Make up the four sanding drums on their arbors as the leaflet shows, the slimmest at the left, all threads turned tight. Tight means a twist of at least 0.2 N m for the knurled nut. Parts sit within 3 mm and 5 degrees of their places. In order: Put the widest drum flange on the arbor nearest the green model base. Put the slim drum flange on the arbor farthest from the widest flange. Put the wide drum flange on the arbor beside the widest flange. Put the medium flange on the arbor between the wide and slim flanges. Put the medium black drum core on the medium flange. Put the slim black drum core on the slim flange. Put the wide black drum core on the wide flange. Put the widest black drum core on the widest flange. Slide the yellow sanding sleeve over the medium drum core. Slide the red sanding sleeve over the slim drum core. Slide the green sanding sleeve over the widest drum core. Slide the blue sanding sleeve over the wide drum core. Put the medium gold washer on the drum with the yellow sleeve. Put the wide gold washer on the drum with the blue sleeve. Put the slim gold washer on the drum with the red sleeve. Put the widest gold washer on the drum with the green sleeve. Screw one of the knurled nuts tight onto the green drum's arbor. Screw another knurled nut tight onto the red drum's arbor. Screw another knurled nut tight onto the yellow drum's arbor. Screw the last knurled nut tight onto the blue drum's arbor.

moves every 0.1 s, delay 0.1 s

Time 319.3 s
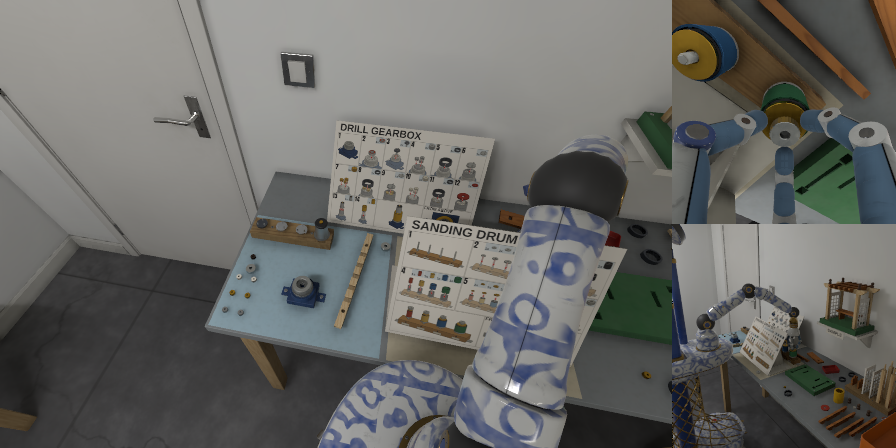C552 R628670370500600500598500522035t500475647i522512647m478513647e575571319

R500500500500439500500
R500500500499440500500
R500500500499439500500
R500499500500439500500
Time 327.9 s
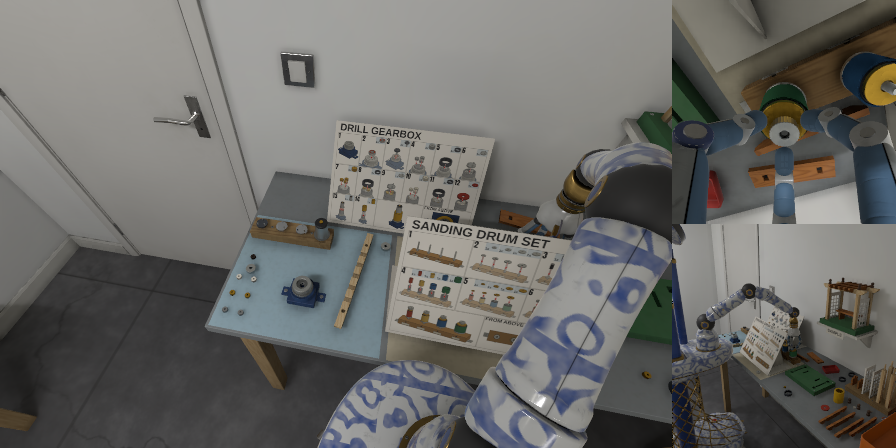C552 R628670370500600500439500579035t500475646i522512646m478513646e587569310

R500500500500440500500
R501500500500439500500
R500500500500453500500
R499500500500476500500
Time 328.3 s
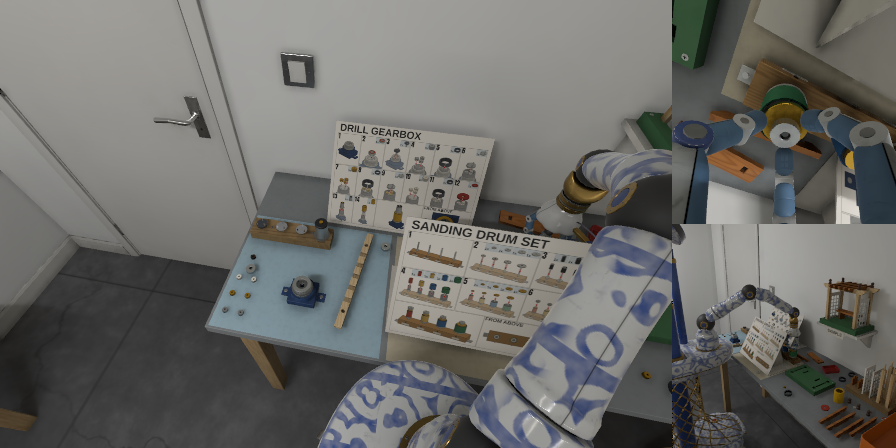C552 R628670370500600500400500509035t500475646i522512646m478513646e592570307

hold
hold
Rt500501500i498499500m502499500
Rt500504500i496498500m504497500
hold
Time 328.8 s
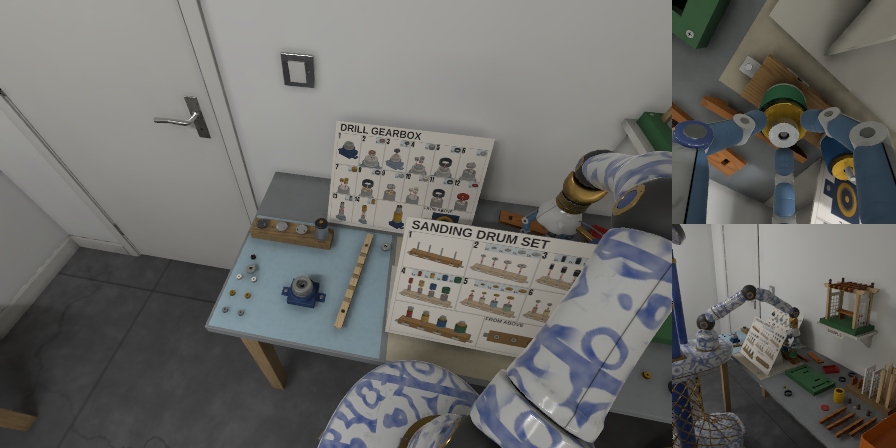C552 R628670370500600500400500504033t500475646i521512646m479512646e592570307

Rt500503501i496498500m504497500
Rt500503501i496498500m504498500
Rt500504500i496498500m502499500
Rt500505500i499500500m500501500
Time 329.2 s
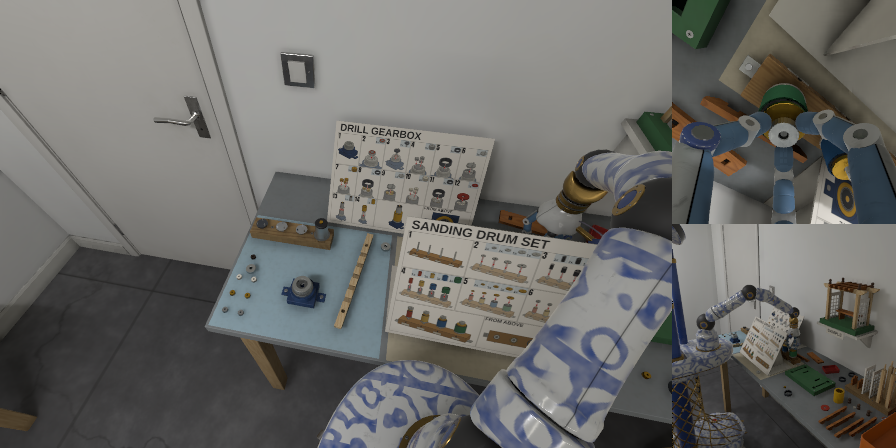C552 R628670370500600500400500504025t500479647i517510647m482510647e592570307

Rt500505498i493496497m507496497
Rt500513493i483490489m519489489
R500500500t500516491i479487486m523486486
R500499500500504500500i480488488m521487487
R500499500500525500500m521488488
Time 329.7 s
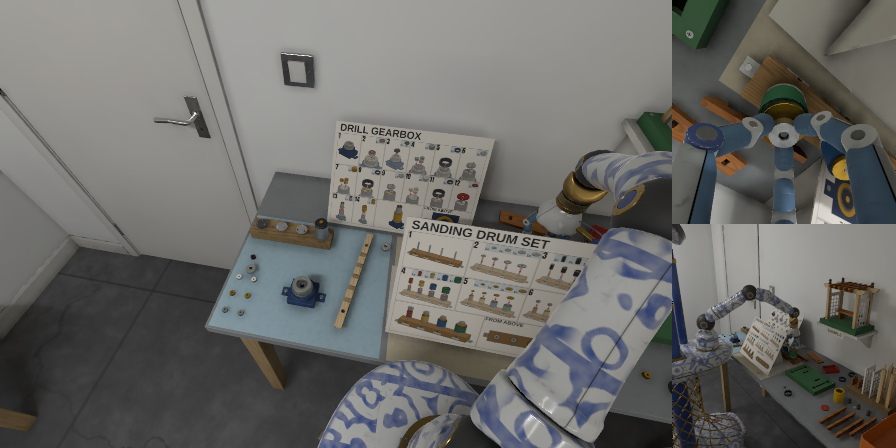C552 R628670370500600500400500504021t500482646i516509646m484509646e592570307

R500499500500547500500
R500499500500558500500t500516492i478489487m522486486
R500499500500561500500t500519490i475488484m523484484
R500499499500561500500t500521489i472487482m526482482
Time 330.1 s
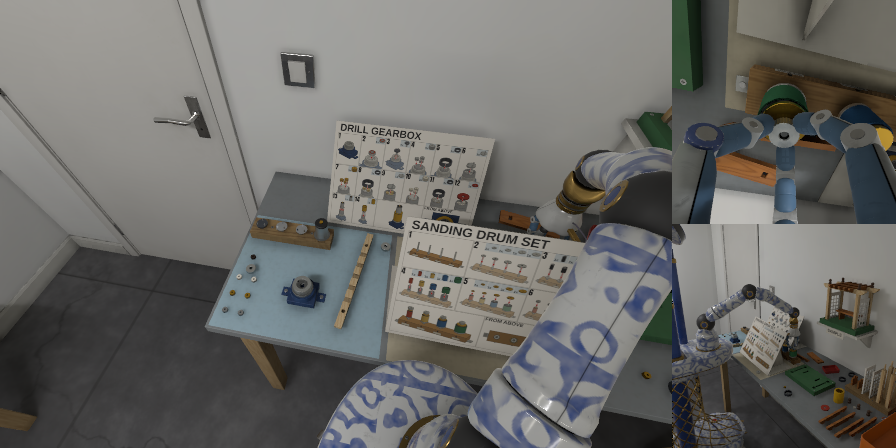C552 R628670370500600500425500566021t500482646i516508646m485511646e588570310

R500499499500561500500t500522488i471486481m526482481
R500499500500561500500
R500499500500561500500t500521488m526481480
R500499500501561500500
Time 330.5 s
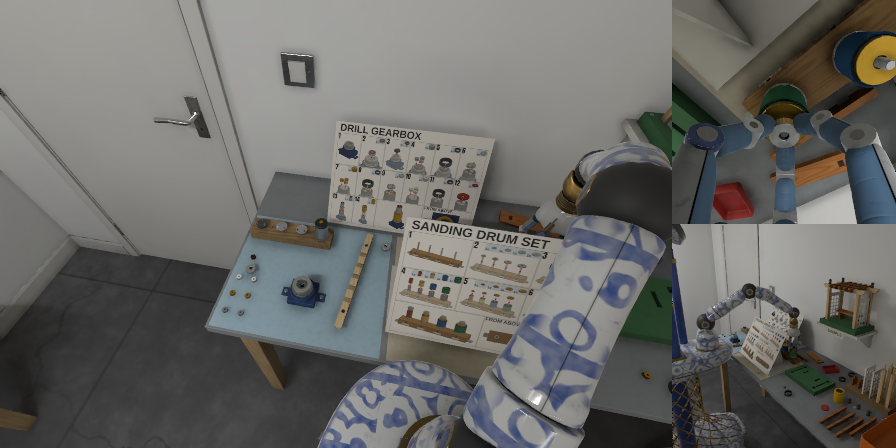C552 R628670370500600500503500600020t500482646i516508646m485510646e583570314

R500499500501561500500
R500499499500561500500e484504511
R500499499500561500500
R500499499500561500500
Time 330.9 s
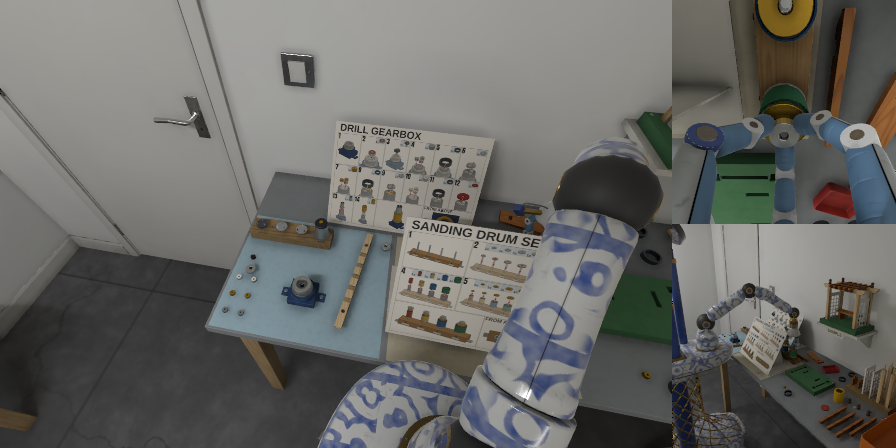C552 R628670370500600500580500560020t500482646i516508646m485510646e577571318

R500499499500560500500i472487481
R500499499500561500500
R499499499500561500500
R499499499500561500500
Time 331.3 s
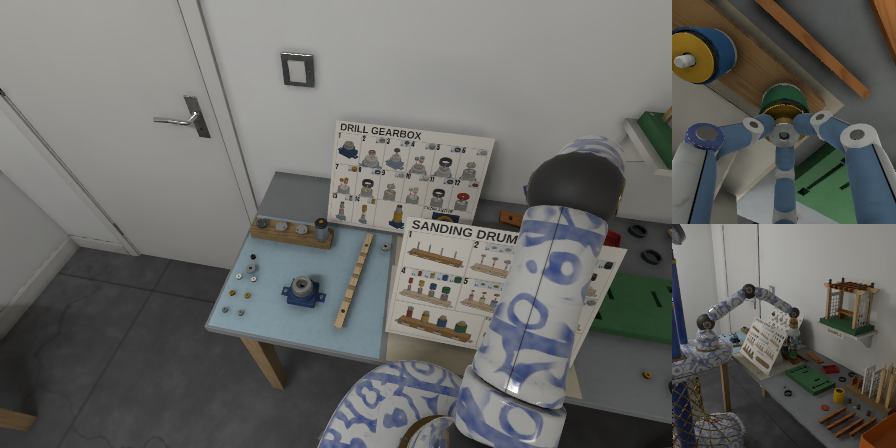C552 R628670370500600500597500476020t500482646i516509646m485510646e572573321

R499499499500561500500
R499499499500561500500
R499499499500561500500
R499499499500561500500i471488481m526480481
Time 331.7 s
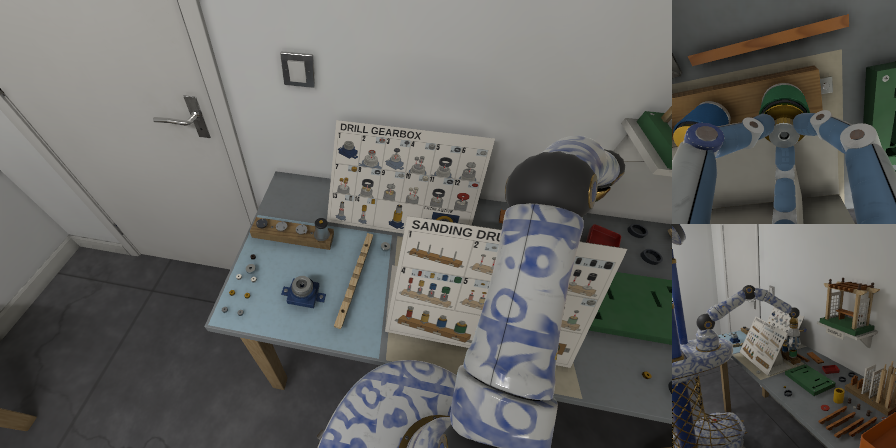C552 R628670370499600500542500409020t500482646i516509646m485510646e568577325

R499499499500561500500
R498499499500561500500
R498499499500556500500
R498499500500535500500e492508506
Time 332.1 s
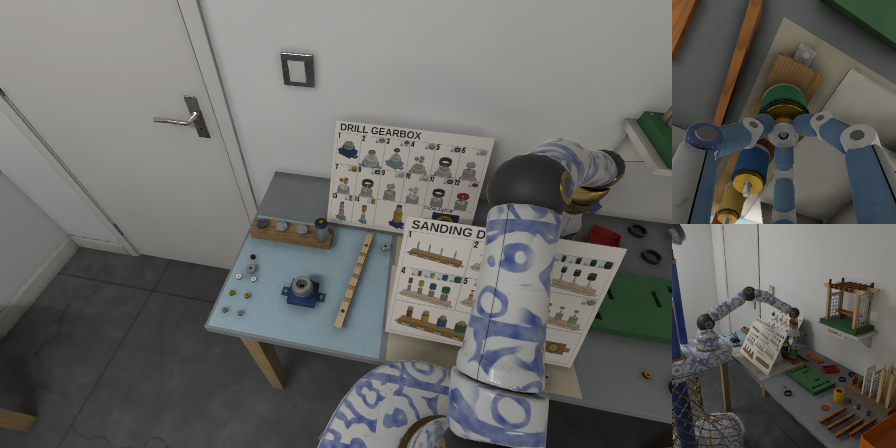C552 R628670369500600500456500410020t500482646i515509646m484509646e564580328

R499499500500514500500
Ri473485481m527484481
hold
Rt500517491i479488487m522488486
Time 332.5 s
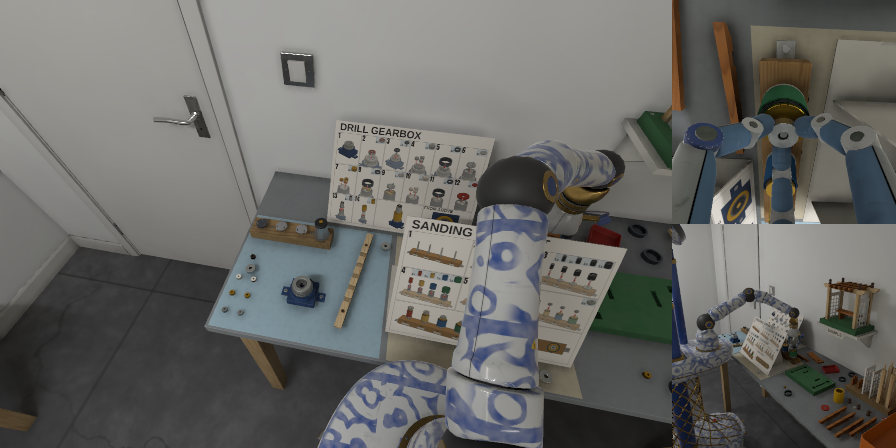C552 R628670370500600500437500422021t500481646i514511646m483507646e563581329

Rt500506498i492496497m508496497
Rt500499500i500501500m499500500
Rt500499500i501501500m499500500
Rt500499499i501501499m499500499
Rt500498499i501501499m498501499
Rt500496500i502502500m497502500
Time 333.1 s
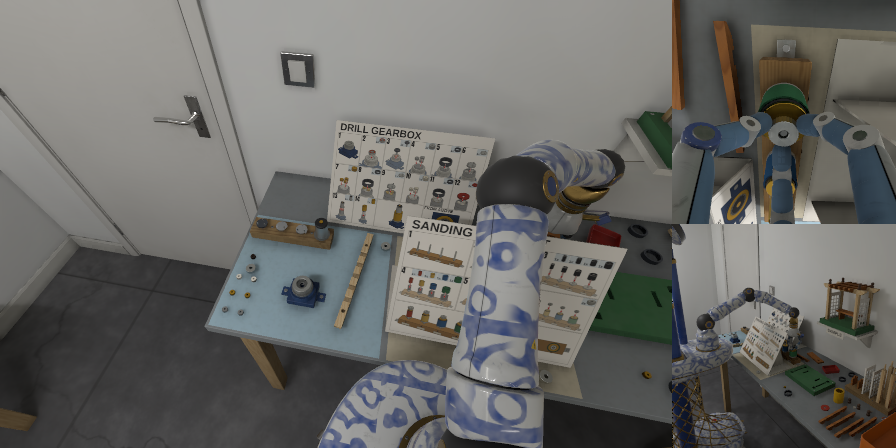C552 R628670370500600500438500422026t500479646i517512646m481508646e563581329

Ri502502499
Rt500499500i502501500m498502500
Rt500499500i503500500m498502500
R500500500500496500500m499502500
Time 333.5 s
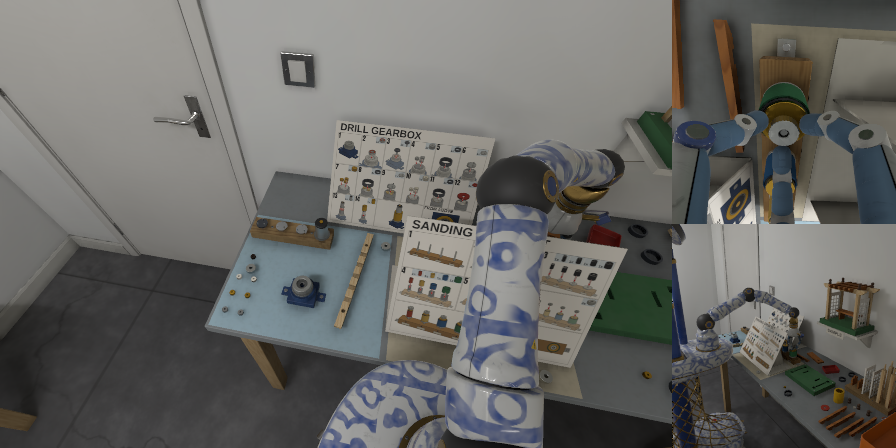C552 R628670370500600500438500422032t500476646i519514646m478510646e563581329

R500500500500475500500i502499501
R500500499499453500500m500501501
R500499499499441500500i501500500
R500499500500439500500i501500500m500501500
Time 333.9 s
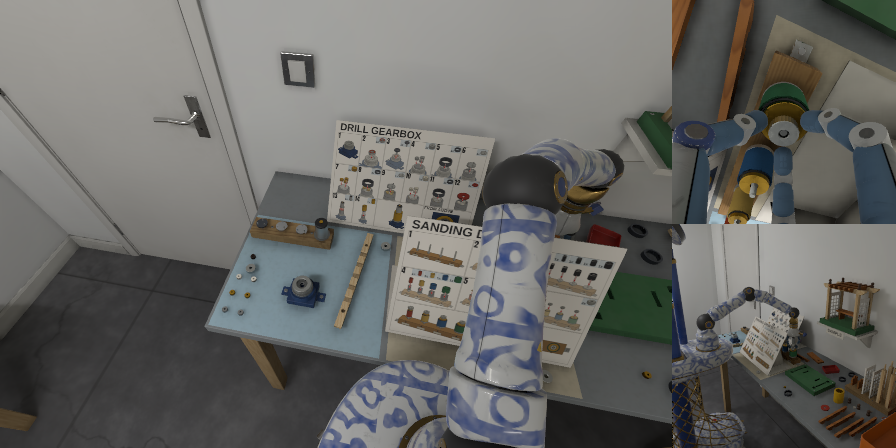C552 R628670369500600500490500401034t500475646i521513647m478512647e565578327

R500499500500439500500
R501499500500438500500
R500500500500439500500
R500500500500439500500
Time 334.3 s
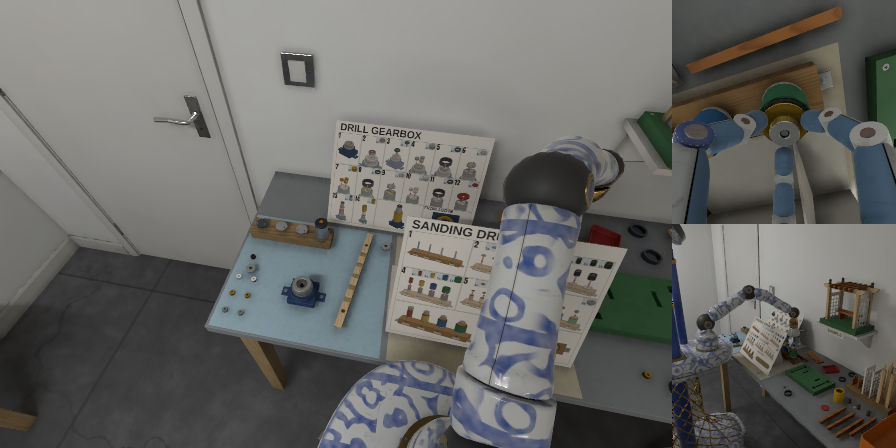C552 R628670370500600500571500430035t500475646i522513646m478513646e570575323

R500500499500439500500
R501499500500439500500
R501499500500439500500e510495493
R500499500500440500500
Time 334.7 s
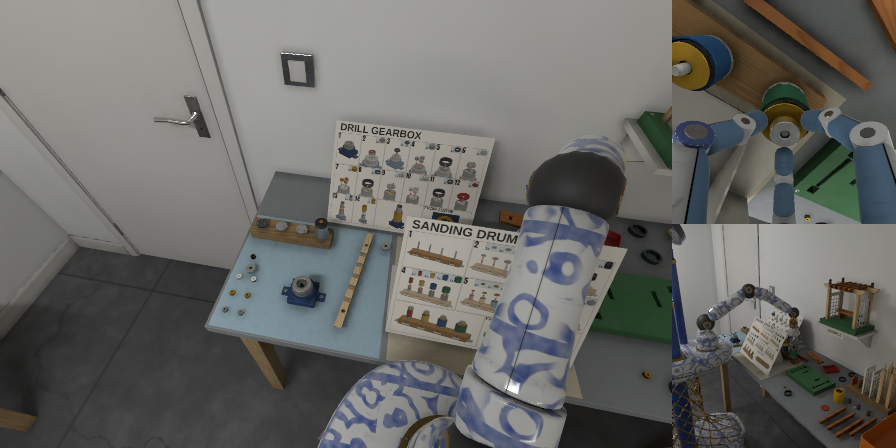C552 R628670370500600500599500511035t500475646i522513646m478513646e574572319

R500500500499439500500
R500500500499440500500
R500500500500439500500
R500500500500439500500
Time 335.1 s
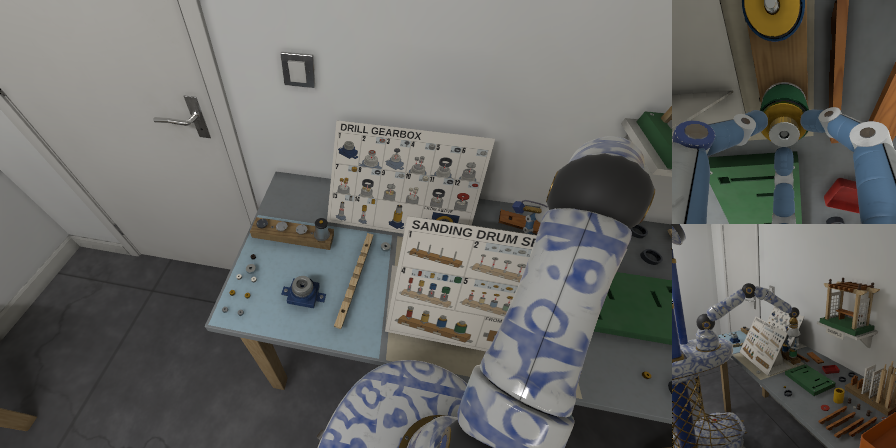C552 R628670369500600500554500584035t500475646i522513646m478513646e579570316

R500499500500439500500
R500499500499439500500
R500500499499440500500
R500500500500439500500
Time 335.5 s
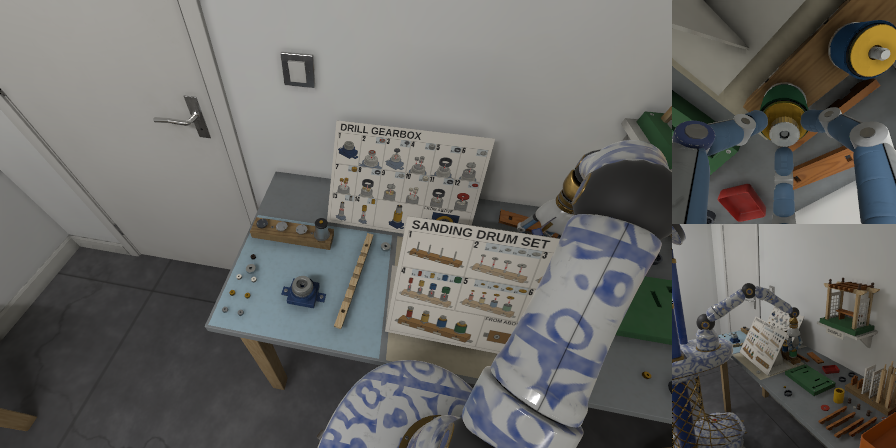C552 R628670370500600500469500595035t500475646i522513646m478513646e585569312

R500500500500439500500
R500500500500443500500
R500500500500463500500
hold
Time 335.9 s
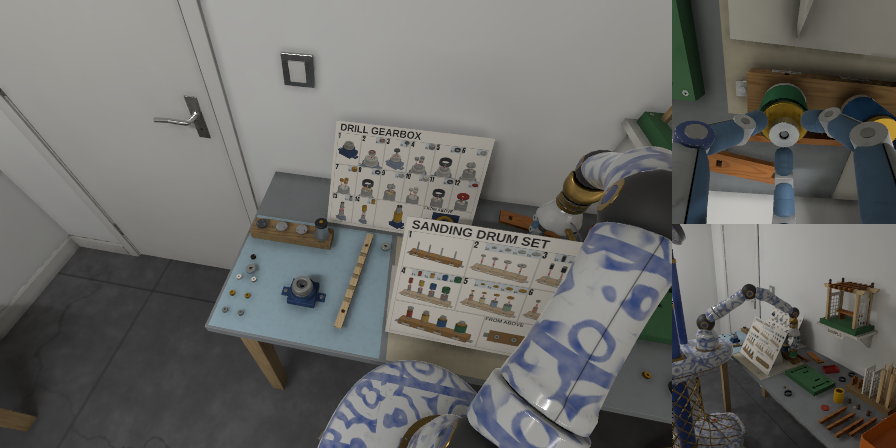C552 R628670370500600500412499548035t500475646i522513646m478513646e590570308

hold
hold
Rt500504500i496498500m504498500
hold
Rt500504500i496498500m504498500
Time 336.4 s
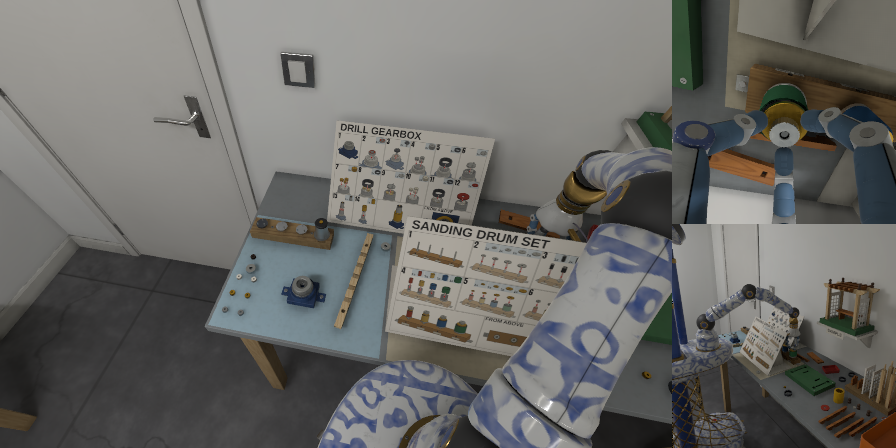C552 R628670370500600501412499547031t500477646i521512647m479512646e590570308

Rt500504500i496497500m504498500
Rt500504500i496497500m504498500
Rt500502500i498499500m500499500
Rt500507497i489494495m510494495
Rt500516492i479488487m521488487
Rt500522487i472484480m529484480
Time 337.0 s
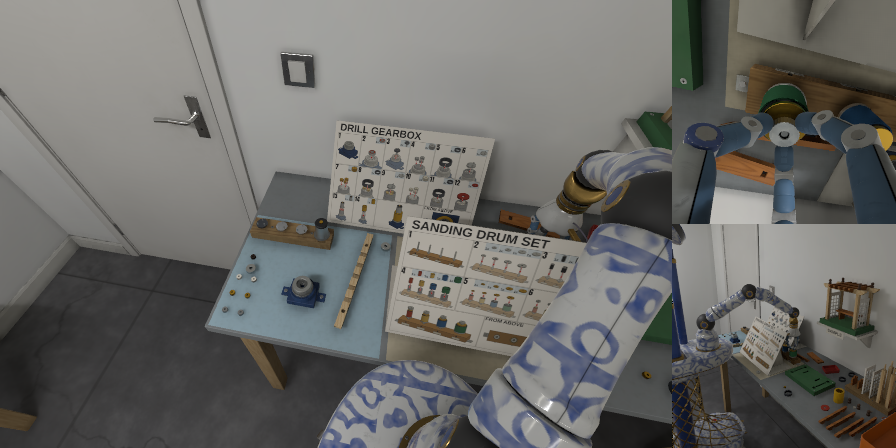C552 R628670370500600500412499547022t500481646i516510647m483510646e590570308

Rm527484481
R500499500500513500500
R500499500500536500500t500520489
R500499500500553500500
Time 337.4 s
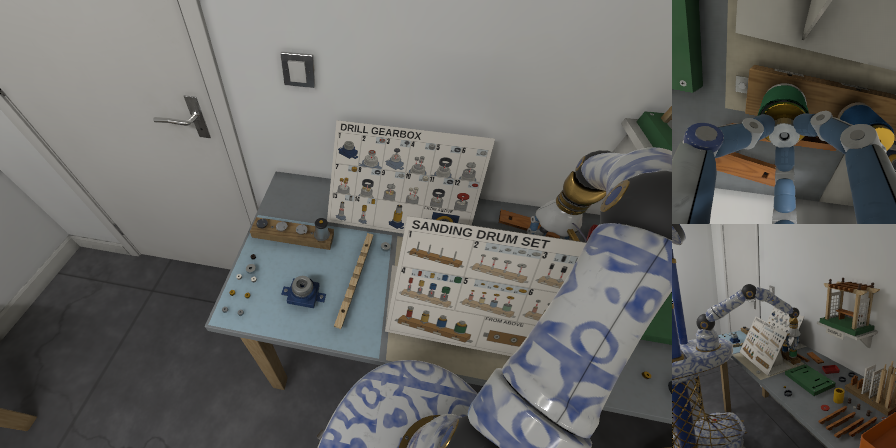C552 R628670370500600500419499558020t500483645i516509646m484510646e588570309

R500499500500559500500
R500499500500559500500
R500499500500559500500
R500499500500559500500
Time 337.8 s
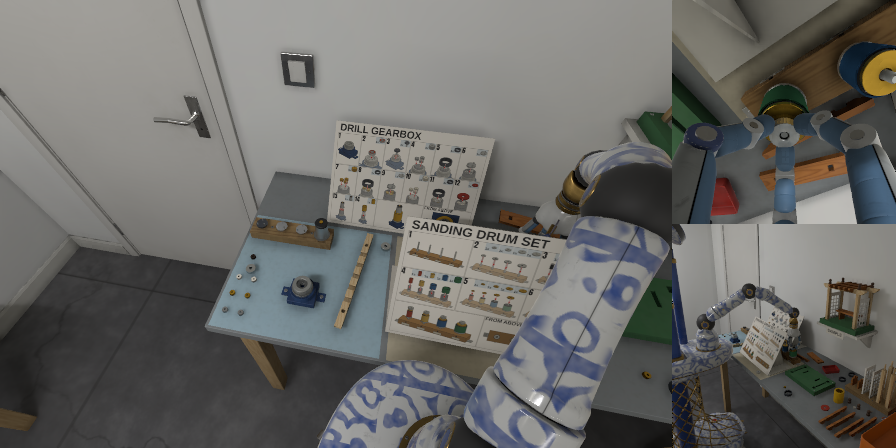C552 R628670370500600500491500600020t500482645i516509646m484510646e583570313

R500499500500559500500e485502511
R500499500500560500500
R500499500501561500500
R500499500501560500500i473486481m525482482
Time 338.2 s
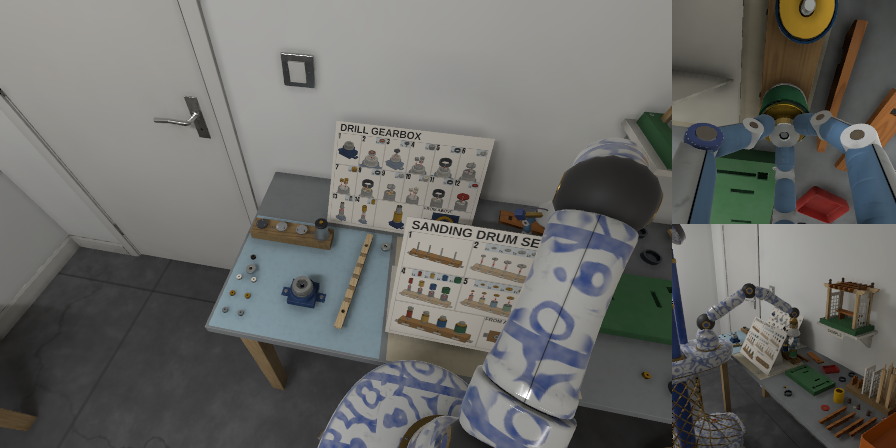C552 R628671370500600500571500571020t500482645i516509646m484510646e578571317

R500499499500559500500
R500499499500559500500
R500499499500560500500
R500499499500560500500
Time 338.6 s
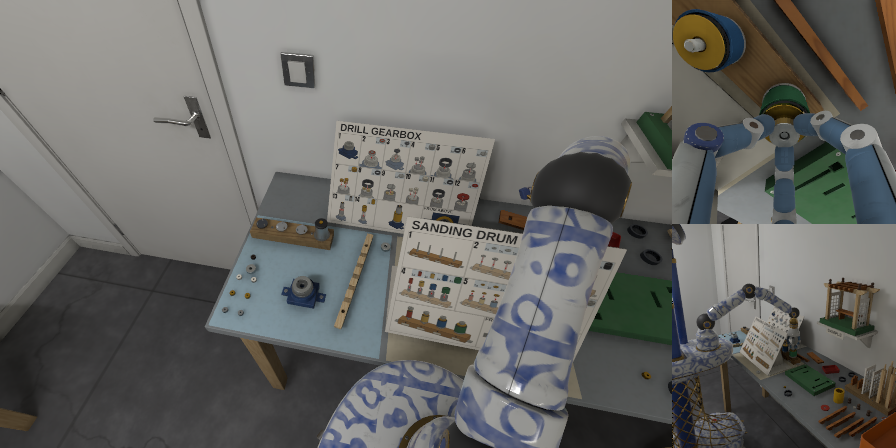C552 R628671370500600500600500493020t500482645i516509646m484510646e573573321

R499499499500560500500
R499499499500559500500
R499499499500560500500
R499499499500550500500
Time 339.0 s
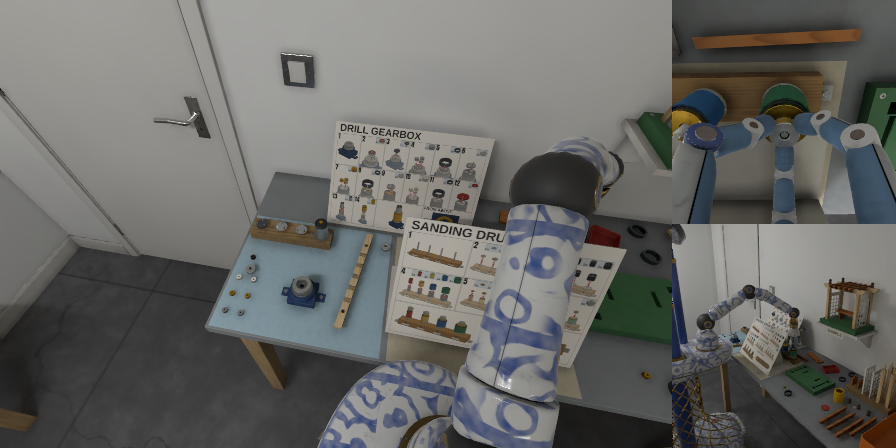C552 R628671370499600500558500418020t500482645i516508646m484509646e569576324

R500499498500530500500i471488481e492505505
R500499498500517500500
R500499498500513500500
R500499498500512500500i469490481m522482483
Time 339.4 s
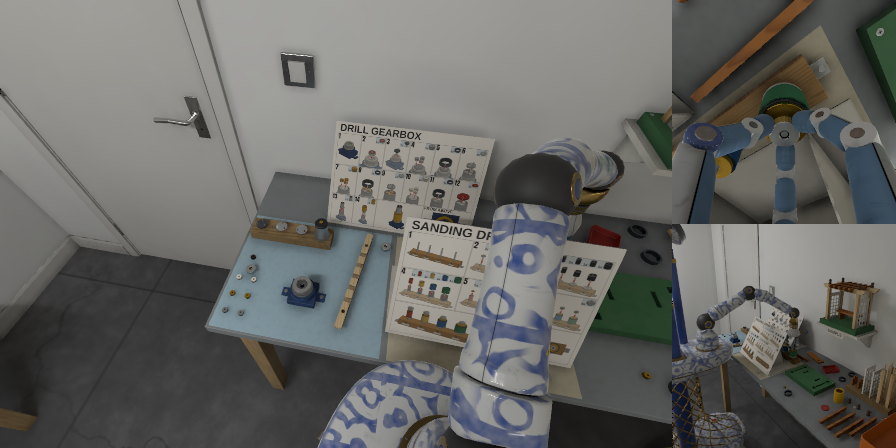C552 R628671369499600500519500402020t500482645i518507646m486510645e567578326

R500499498500512500500
R500499498500512500500
R500499498500512500500i469492481m522481483
R500499498499512500500
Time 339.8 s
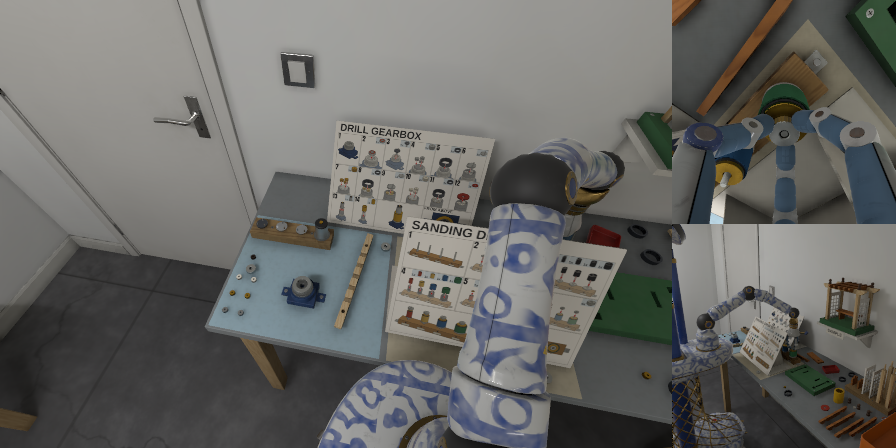C552 R628671369499600501501501400020t500482646i518506646m486510645e566578326

R500499498499512500500
R499499498500512500500
R499499498500512500500i468493480m521480483
R499499498500512500500
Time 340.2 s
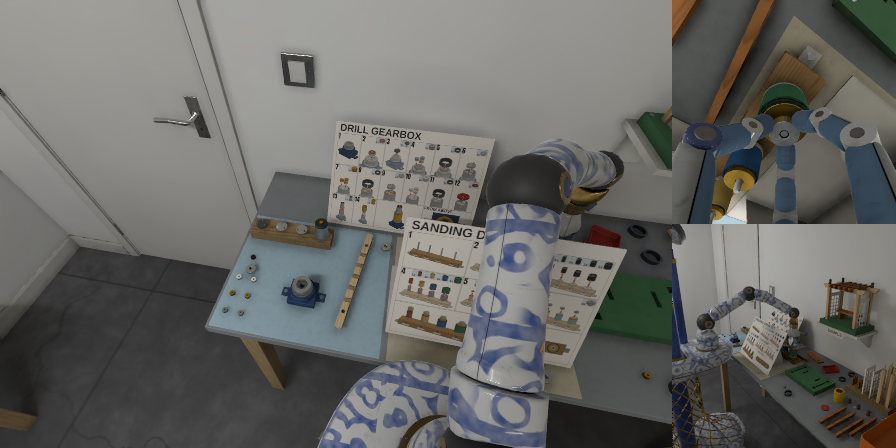C552 R628671369500600501484501401020t500482646i518506646m486510645e565579327

R499499498500512500500
R499499498499512500500i467494480m520480483
R499499498499512500500
R499499498500513500500
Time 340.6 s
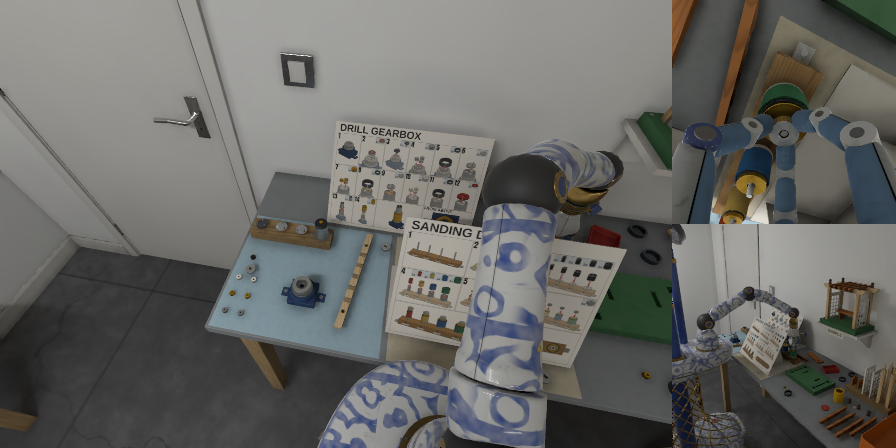C552 R628671369500600500468500405020t500482646i518506646m486510645e564580327

R499499498500513500500t501521488i466495480m519479483
R499499498500513500500
R499499498500512501500
R499499498500510501500t501521489i466497480m519478484
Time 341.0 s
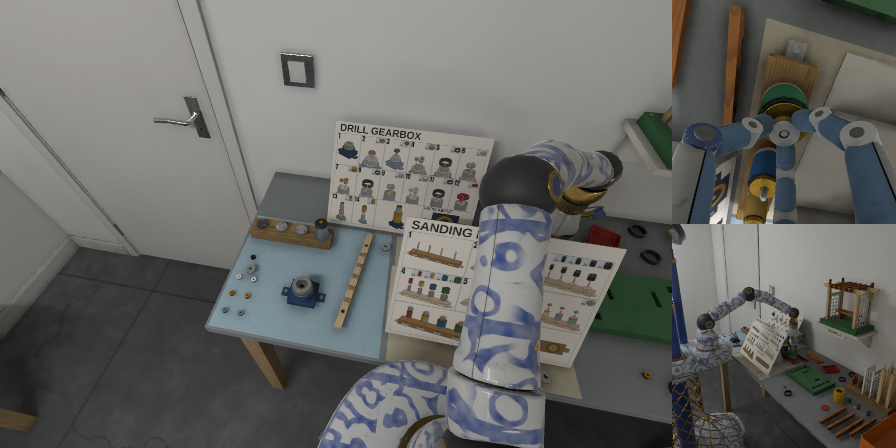C552 R628671369500600501452501412021t500481646i518506646m486510645e563580328

R499499498
Rt501522488i469491480m517478484
hold
R499499498499501500500
hold
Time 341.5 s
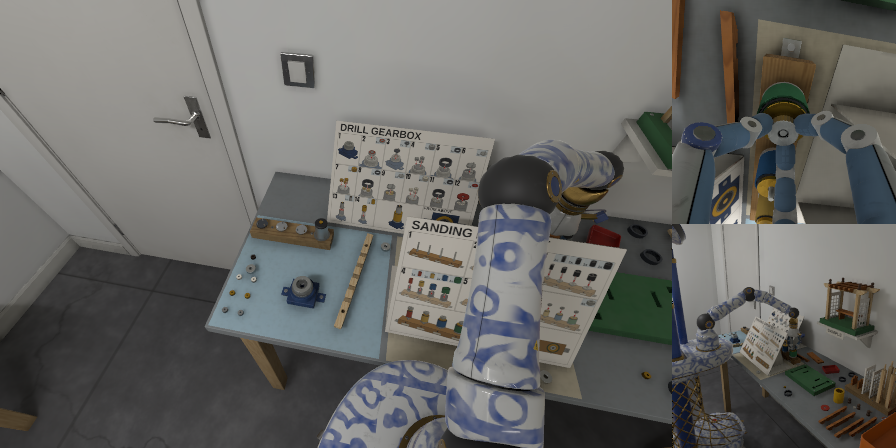C552 R628671369500600501447500415020t500480646i516509646m487509645e563580328

hold
Rt501512495i484494492m510490494
Rt500501500i499500500m501500500
Rt500499500i500501500m499500500
Rt500499500i500502500m498500500
R500500499t500499499i501502499m498500499
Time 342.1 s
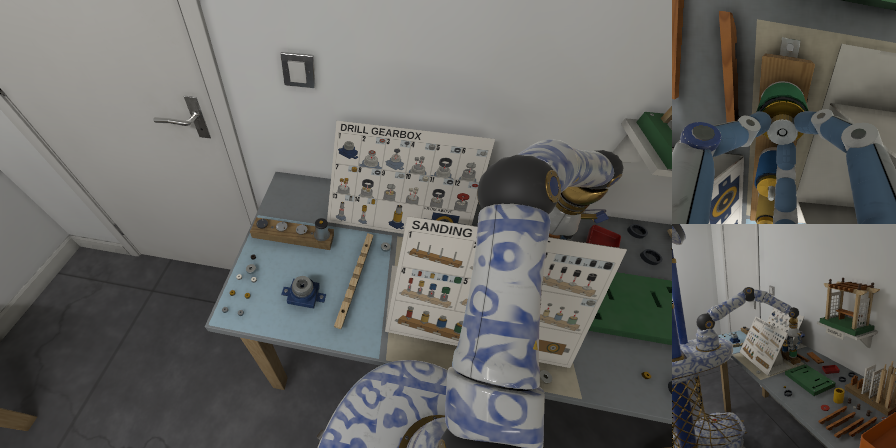C552 R628670369500600500446500416024t500477647i518509647m486510646e563580328

Rt500499499i502502500m497501500
Rt500497499i505503500m494503500
Rt500496500m494502501
Rm495502501
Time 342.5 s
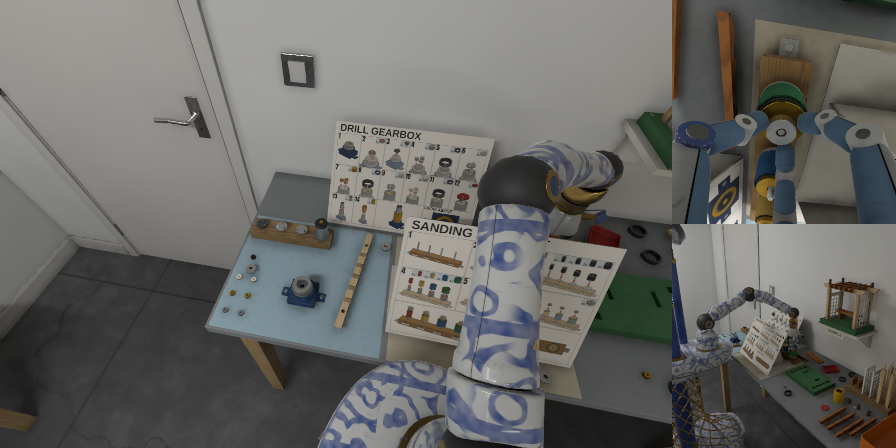C552 R628671369500600500446500416032t500475646i520512646m481512645e563580328

Rt500499500
R500500501500488500500t500501500
R501500501500466500500
R501499501500451500500
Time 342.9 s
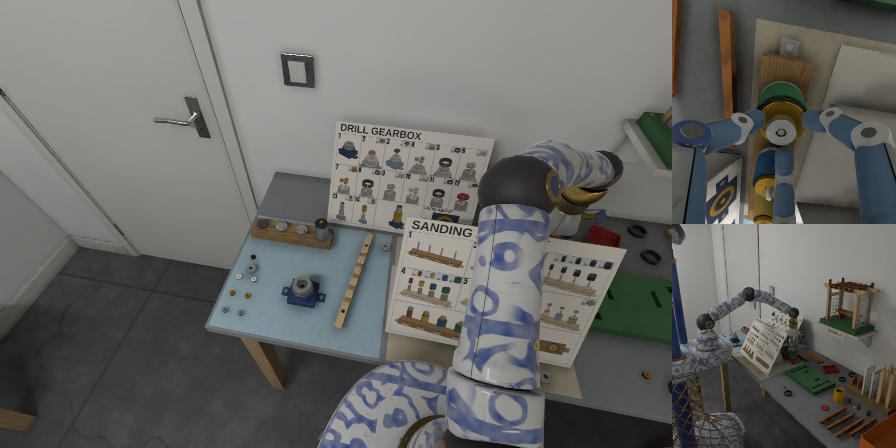C552 R628671369500600500457500410036t500473646i522513646m478513646e564580328

R501499501500445500500
R500499500500444500500m499500500
R501500500500444500500e508494494
R500500500500444500500
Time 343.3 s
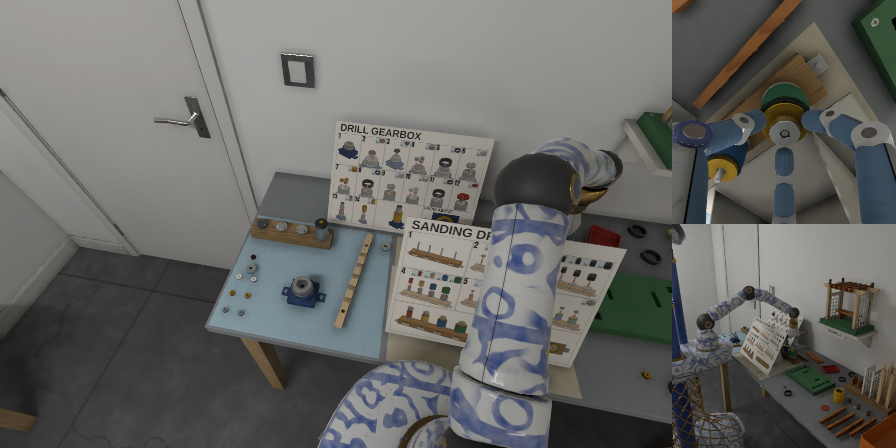C552 R628670370500600500534500406036t500474646i522513646m478513646e568576325

R500500500500444500500
R500499500500444500500
R501499499500444500500
R500499500500445500500
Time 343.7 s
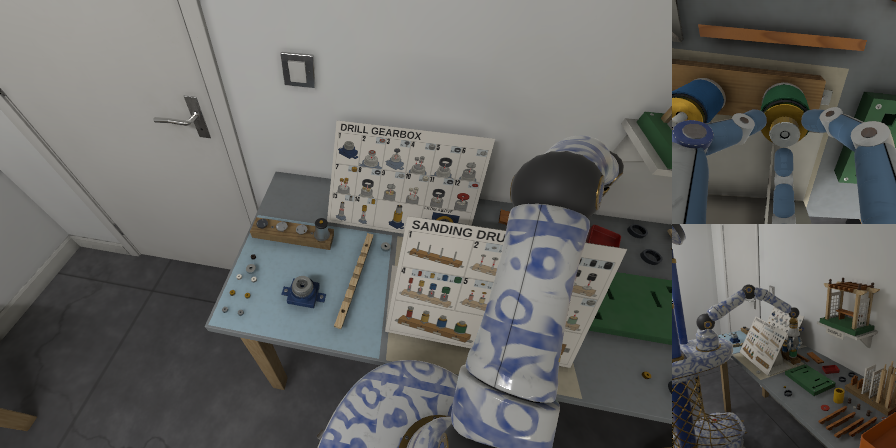C552 R628671370500600500592500461037t500474646i522513646m477513646e572573321

R500499500500444500500
R500500500499444500500
R501500500499444500500
R500500500500445500500
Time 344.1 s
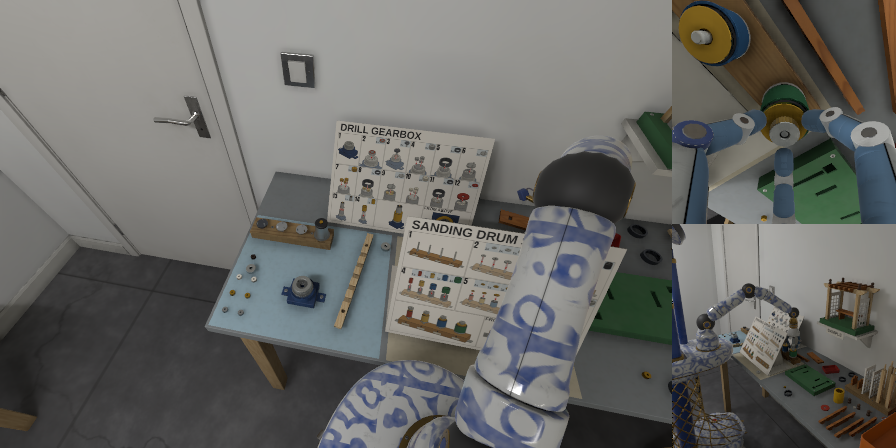C552 R628670370500600500591500541037t500474646i522513646m477513646e577571318

R500500499500445500500
R500499499500444500500
R500499500499444500500
R500500500499445500500
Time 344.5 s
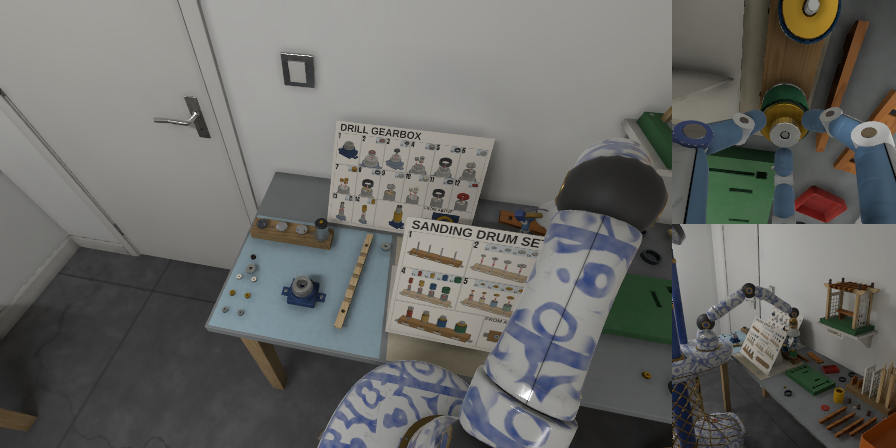C552 R628670369500600500533499594037t500474646i522513646m477513646e582570314

R500500500499444500500
R501500500500444500500e509500493
R500500500500444500500
R500500500500445500500
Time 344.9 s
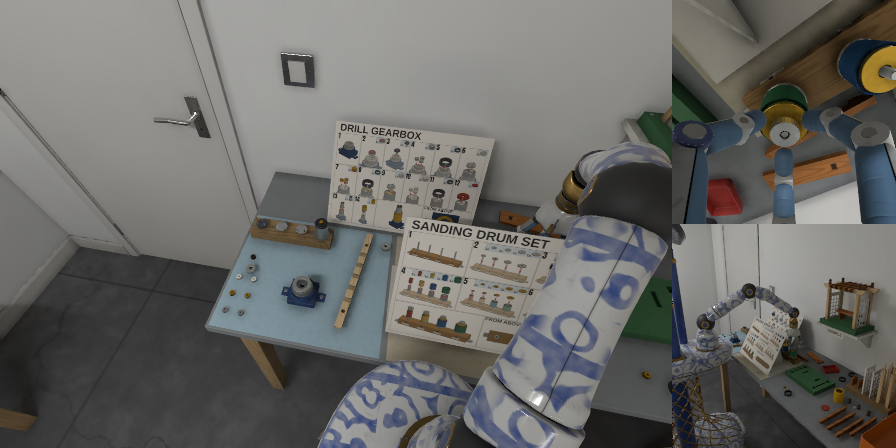C552 R628670370500600500453500588037t500474646i522513646m477513646e586569311

R500499500499445500500
R500500499499457500500
R500500500500478500500
R500500500
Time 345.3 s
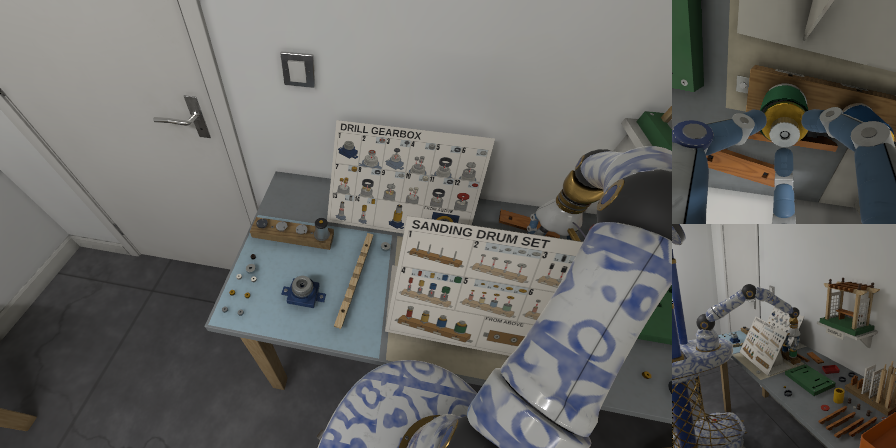C552 R628670370500600500408500539037t500474646i523513646m477513646e590570308

hold
R500500500500500500500
hold
hold
Rt500504500i496498500m504498500
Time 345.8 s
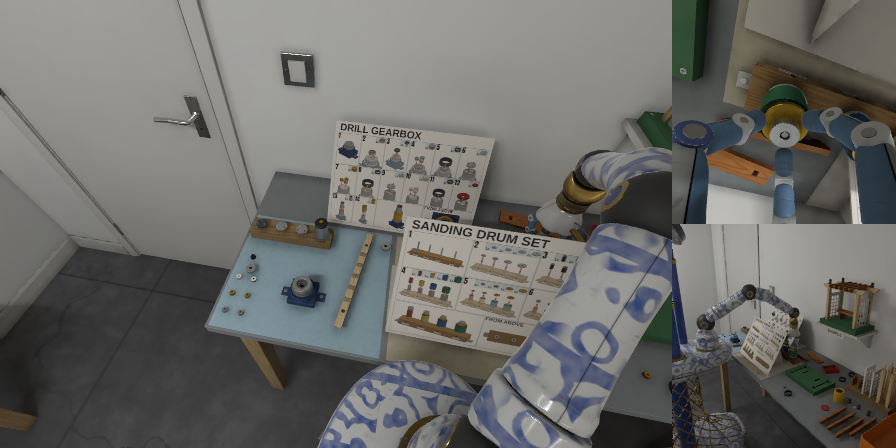C552 R628670370500600500407500537037t500474646i523513646m477513646e590570308

hold
Rt500504500i496498500
Rt500504500i496497500m504498500
Rt500504500m504498500
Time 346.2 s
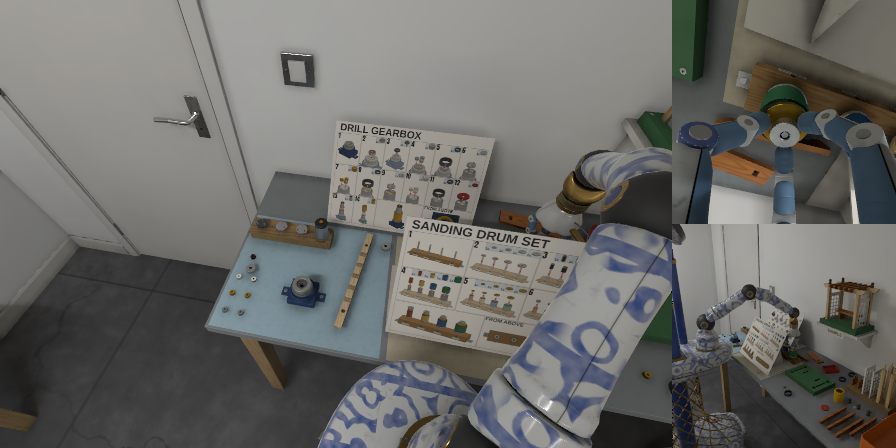C552 R628670370500600500407500537027t500479646i518511646m481511646e590570308

Rt500504500i496497500m504498500
Rt500499500i499499500m500499500
Rt500508496i489493494m511494494
Rt500516492i478487487m521488487
Rt500522488i472484480m528484481
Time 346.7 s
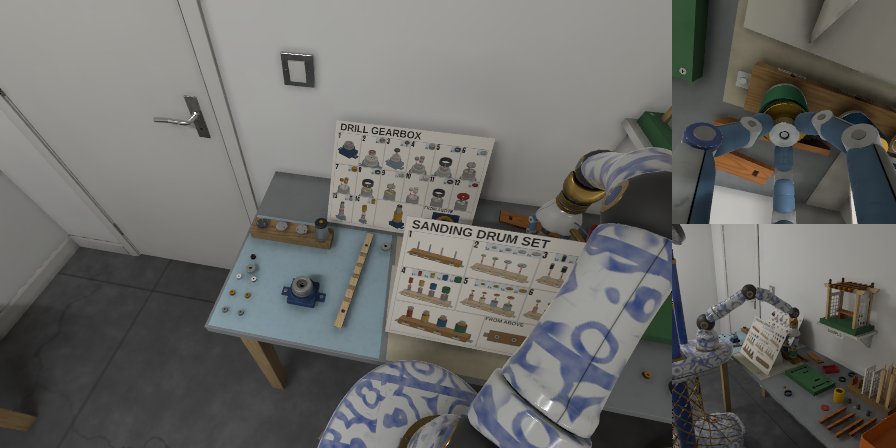C552 R628670370500600500407500538022t500482646i516509646m484509646e590570308

R500499500500511500500
R500499500500529500500
R500499499500542500500m525484482
R500499499500547500500i471487481
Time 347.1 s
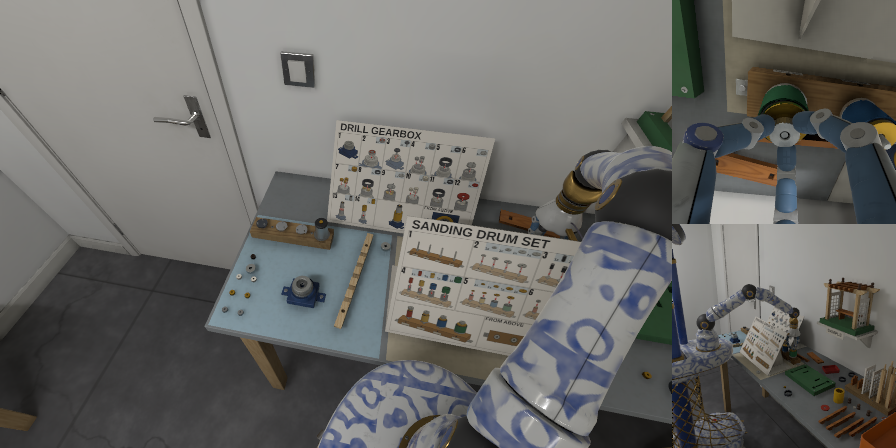C552 R628670370500600500426500567020t500482645i518505646m487513645e588570310

R500499499500538500500i470491482m521479483
R499498500501520500500i469494482m519475483
Ri470497483m518472483
Ri469499483m517471482
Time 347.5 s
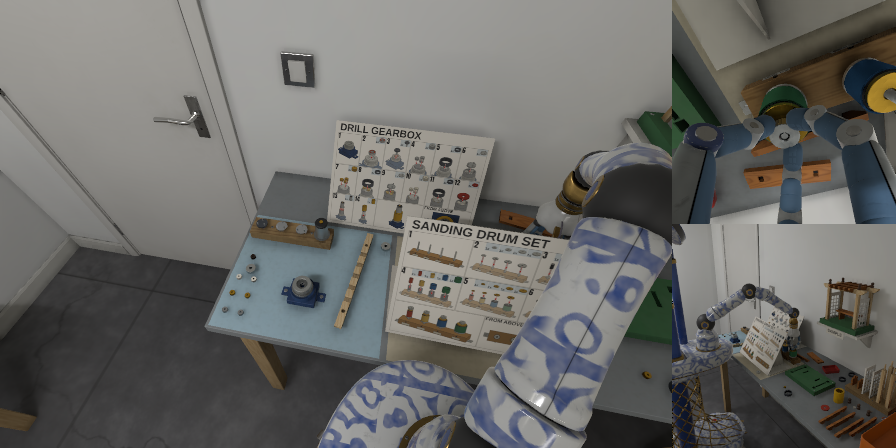C552 R628671369500600500453500588020t500483645i518501645m489516645e586569311

Ri468500483m517471482
Ri468501483m517470482
R500498500500501500500
R500498501500506500500t501520489i468503483m516469481
R500499502500510500500
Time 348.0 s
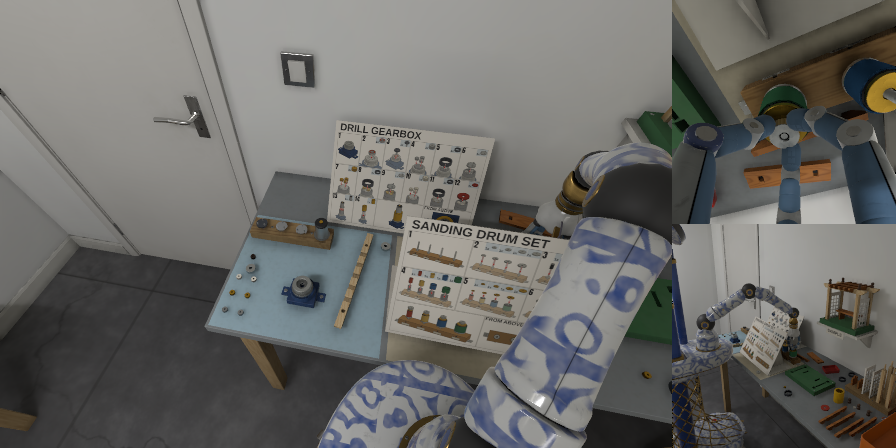C552 R628670369500600500455500589020t500483645i517501645m488515645e586569311

R500499502500512500500t501520489i467504483m516468481
R500498502500513500500t501520489i467506483m516467481
R500498502500513500500
R500499502500513500500t501520489i466508483m515466480
